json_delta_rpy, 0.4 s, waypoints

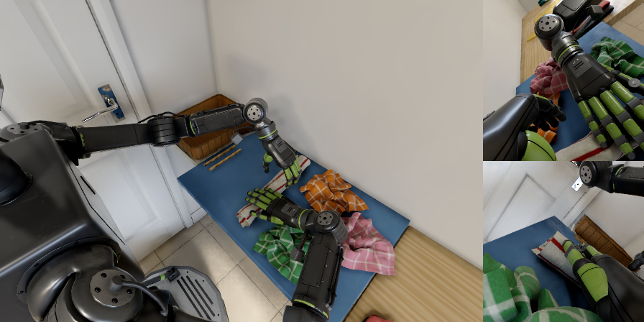R 453 -154 -12, -2 37 -93, -11 92 37, 29, tips 56 104 74, 27 143 96, 4 153 102, -18 144 98, -40 124 85. L 541 -99 86, 0 0 -100, -9 100 0, 72, tips 15 -3 124, 21 -90 125, 4 -90 126, -12 -91 121, -27 -91 109. Base. Camera 150 -405 669, 44 54 -72, 75 -66 -4

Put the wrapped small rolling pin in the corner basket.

{"right": {"position": {"x": -0.6, "y": -0.8, "z": -4.2}, "rotation": {"roll": -1.0, "pitch": 0.9, "yaw": -0.2}, "grip": 0.30, "thumb": {"thumb_x": 0.1, "thumb_y": 0.0, "thumb_z": -0.1}, "index": {"index_x": 0.0, "index_y": 0.3, "index_z": -0.3}, "middle": {"middle_x": 0.0, "middle_y": 0.6, "middle_z": -0.8}, "ring": {"ring_x": -0.1, "ring_y": 0.9, "ring_z": -0.2}, "little": {"little_x": -1.0, "little_y": -7.1, "little_z": 7.1}}, "left": {"position": {"x": -0.8, "y": 5.7, "z": -27.8}, "thumb": {"thumb_x": 0.1, "thumb_y": -0.1, "thumb_z": 0.0}, "index": {"index_x": 0.0, "index_y": -0.2, "index_z": 0.0}, "middle": {"middle_x": 0.0, "middle_y": -0.2, "middle_z": 0.0}, "ring": {"ring_x": 0.1, "ring_y": 0.6, "ring_z": 0.8}, "little": {"little_x": 0.1, "little_y": -1.9, "little_z": -1.0}}, "base": {"forward": 0.0, "left": 0.2, "turn_left": 0.0}}
